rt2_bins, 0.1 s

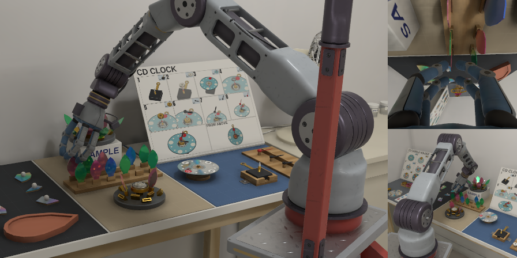R 974 42 909, 15 48 -86, -94 33 3, 12, tips 18 -14 147, 18 14 146, -18 13 147, -18 -14 146. Base. Camera -248 1167 1516, 56 -77 -30, -80 -60 4

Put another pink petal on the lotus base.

0 128 128 127 128 128 128 247 128 128 128 128 127 128 128 127 128 128 128 128 128 128 128
